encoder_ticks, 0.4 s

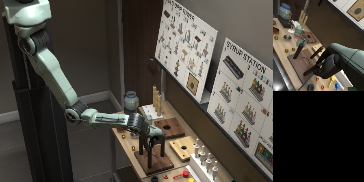R joints -41 26 80 35 -93 -68, 429 462 168, 0 0 -100, -42 91 0, 7, tips 18 37 149, 22 72 150, 8 54 84, -14 51 75. Torso joints 757. Base. Camera 1899 -165 1520, -79 30 -54, 36 93 -1
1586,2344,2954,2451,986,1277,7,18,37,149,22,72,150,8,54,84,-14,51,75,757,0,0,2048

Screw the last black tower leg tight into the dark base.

1585,2344,2955,2451,985,1278,12,14,34,149,27,76,150,8,54,84,-14,51,74,757,0,0,2048
